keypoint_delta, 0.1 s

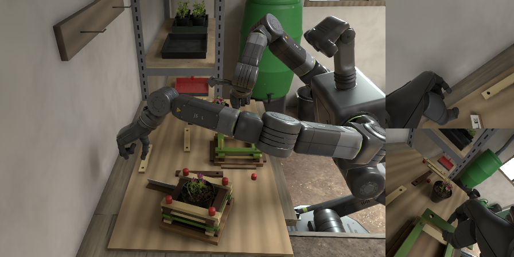R 143 571 996, 1 100 -1, 4 1 100, 7, tips 15 33 124, 15 65 126, 7 45 63, -10 43 56, -22 42 51. L -188 574 762, 0 100 0, 100 0 -5, 21, tips 15 -22 124, 15 -72 125, 7 -43 74, -10 -40 66, -21 -39 59. Base. Camera 709, -1 53 85, 100 2 0

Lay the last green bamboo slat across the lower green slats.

R500513500500500507499500494t502516495i503482495m500499500r500500500l500500500 L500500500504501500495501501t500500500i500499500m500500500r500500500l500500500 B500500500
